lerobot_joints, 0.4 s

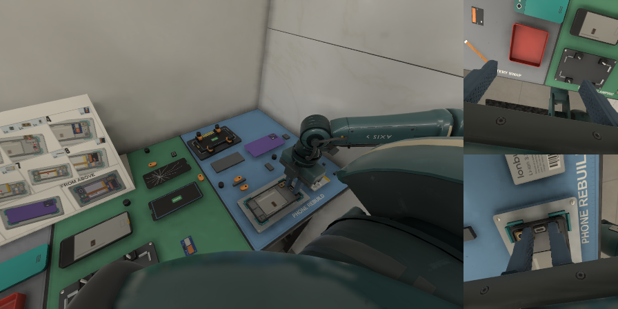R joints 76 96 -98 135 -104 74 -49, 265 -366 33, -1 1 -100, -100 0 1, 21. L joints 106 72 -78 116 -72 112 -132, 356 326 273, 0 0 -100, 0 -100 0, 110. Torso joints 405. Base. Head -32 45. Camera 98 -43 483, 60 -37 -71, -53 -85 0
{"right_j1.pos": 76.4, "right_j2.pos": 96.2, "right_j3.pos": -97.7, "right_j4.pos": 135.0, "right_j5.pos": -103.6, "right_j6.pos": 74.3, "right_j7.pos": -49.3, "right_grip.pos": 19, "left_j1.pos": 106.0, "left_j2.pos": 72.3, "left_j3.pos": -77.8, "left_j4.pos": 116.4, "left_j5.pos": -72.4, "left_j6.pos": 112.0, "left_j7.pos": -131.9, "left_grip.pos": 100, "t1.pos": 404.5, "forward.pos": 0.0, "left.pos": 0.0, "turn_left.pos": 0.0, "pan.pos": -31.8, "tilt.pos": 44.9}

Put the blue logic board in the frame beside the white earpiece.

{"right_j1.pos": 76.4, "right_j2.pos": 95.6, "right_j3.pos": -97.4, "right_j4.pos": 135.7, "right_j5.pos": -103.8, "right_j6.pos": 74.7, "right_j7.pos": -48.0, "right_grip.pos": 0, "left_j1.pos": 106.0, "left_j2.pos": 72.3, "left_j3.pos": -77.8, "left_j4.pos": 116.4, "left_j5.pos": -72.4, "left_j6.pos": 112.0, "left_j7.pos": -131.9, "left_grip.pos": 100, "t1.pos": 404.5, "forward.pos": 0.0, "left.pos": 0.0, "turn_left.pos": 0.0, "pan.pos": -31.6, "tilt.pos": 44.9}
